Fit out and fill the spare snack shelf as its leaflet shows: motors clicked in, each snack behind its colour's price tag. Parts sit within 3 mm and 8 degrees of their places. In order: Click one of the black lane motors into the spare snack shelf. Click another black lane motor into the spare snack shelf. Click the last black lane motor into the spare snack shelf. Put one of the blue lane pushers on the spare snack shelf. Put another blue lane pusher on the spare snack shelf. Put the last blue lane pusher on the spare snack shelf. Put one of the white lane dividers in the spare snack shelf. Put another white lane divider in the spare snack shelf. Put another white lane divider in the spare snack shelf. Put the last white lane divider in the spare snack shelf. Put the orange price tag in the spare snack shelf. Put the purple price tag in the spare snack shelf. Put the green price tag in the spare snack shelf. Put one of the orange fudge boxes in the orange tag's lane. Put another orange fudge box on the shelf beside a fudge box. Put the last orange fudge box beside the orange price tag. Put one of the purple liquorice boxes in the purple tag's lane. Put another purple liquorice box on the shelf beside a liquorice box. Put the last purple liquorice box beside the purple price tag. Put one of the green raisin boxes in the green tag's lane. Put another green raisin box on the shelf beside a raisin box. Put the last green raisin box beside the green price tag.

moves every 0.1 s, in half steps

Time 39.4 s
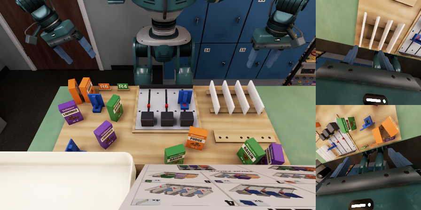C549 R434598391538592497410538522110e377563458 L593601384500600500400500500059e639552442

R534510471502488503500e509486447
R532508473502488506500e512488448
R528508473501486509500e515488445
R522506474500486512500e516484450
R517502475498488515500e517478452
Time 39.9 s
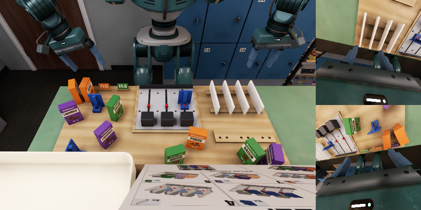C549 R442600383531595502405531511110e381560443 L593601384500600500400500500059e639553442

R512498478499490517500e518470458 Le500500500
R508496479499492517500e519468462
R503496479497492518500e519464467
R499494479497494518500e518462472
R493492481497496518500e515468479
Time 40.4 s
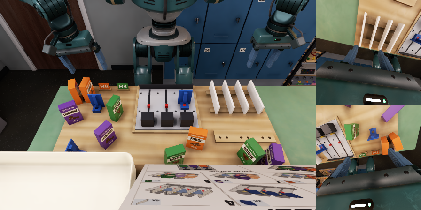C549 R443599378515599502401514504110e386551433 L593601384500600500400500500059e639553442

R492492484498496515500e514470482
R491492486497496514500e515472483
R491490486497498514500e513474487
R492492491497500511500e511478491
R493494493498500508500e507482496
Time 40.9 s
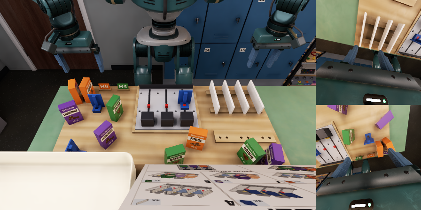C549 R441597374502600501400502502110e389543429 L593601384500600500400500500059e639553442

R494494494499500506500e505486497
hold
R499500498499500503500
hold
R500500500
